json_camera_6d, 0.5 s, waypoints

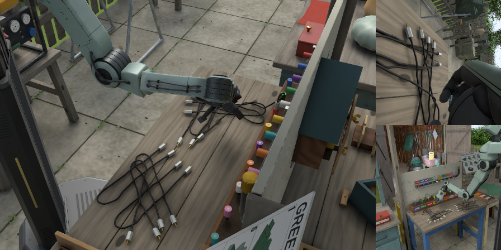R 164 -53 1362, 58 47 66, -32 -62 72, 21, tips 22 29 129, 23 84 130, 8 53 89, -13 48 80. Base. Camera 980, 0 -74 -68
{"arm": {"position": [0.164, -0.053, 1.362], "rotation": [-0.750, 0.628, 0.208, -0.319, -0.619, 0.718], "gripper": 0.021, "thumb": [0.022, 0.029, 0.129], "index": [0.023, 0.084, 0.130], "middle": [0.008, 0.053, 0.089], "ring": [-0.013, 0.048, 0.080]}, "base": [0.000, 0.000, 0.000]}

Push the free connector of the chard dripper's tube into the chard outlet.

{"arm": {"position": [0.118, -0.025, 1.375], "rotation": [-0.907, 0.353, -0.230, -0.419, -0.695, 0.585], "gripper": 0.021, "thumb": [0.022, 0.029, 0.129], "index": [0.023, 0.085, 0.131], "middle": [0.008, 0.053, 0.090], "ring": [-0.013, 0.048, 0.080]}, "base": [0.000, 0.000, 0.000]}
